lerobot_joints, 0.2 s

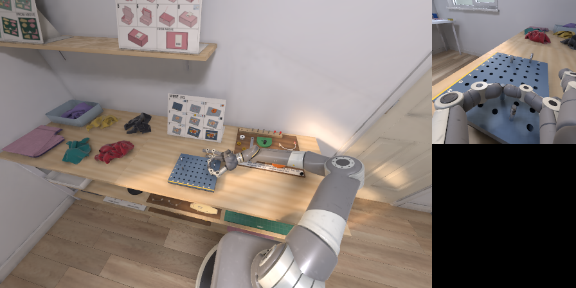R joints 38 81 61 103 -4 57 -44, 481 321 54, -37 90 -24, 93 38 0, 2, tips 0 -16 158, 30 105 171, 0 10 160, -30 106 171. Torso joints 648. Base. Camera 19 174 758, 67 15 -72, 21 -98 0
{"j1.pos": 37.7, "j2.pos": 80.8, "j3.pos": 60.8, "j4.pos": 102.6, "j5.pos": -4.0, "j6.pos": 57.4, "j7.pos": -43.8, "grip.pos": 2, "thumb_x.pos": 0.0, "thumb_y.pos": -15.8, "thumb_z.pos": 158.0, "index_x.pos": 30.3, "index_y.pos": 105.4, "index_z.pos": 170.9, "middle_x.pos": 0.0, "middle_y.pos": 9.8, "middle_z.pos": 160.2, "ring_x.pos": -30.3, "ring_y.pos": 105.8, "ring_z.pos": 170.9, "t1.pos": 648.5, "forward.pos": 0.0, "left.pos": 0.0, "turn_left.pos": 0.0}

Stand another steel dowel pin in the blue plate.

{"j1.pos": 37.7, "j2.pos": 80.8, "j3.pos": 60.8, "j4.pos": 102.6, "j5.pos": -4.0, "j6.pos": 57.5, "j7.pos": -43.8, "grip.pos": 2, "thumb_x.pos": 0.0, "thumb_y.pos": -16.8, "thumb_z.pos": 158.0, "index_x.pos": 30.3, "index_y.pos": 106.1, "index_z.pos": 170.7, "middle_x.pos": 0.0, "middle_y.pos": 10.8, "middle_z.pos": 160.2, "ring_x.pos": -30.3, "ring_y.pos": 106.0, "ring_z.pos": 170.8, "t1.pos": 648.4, "forward.pos": 0.0, "left.pos": 0.0, "turn_left.pos": 0.0}
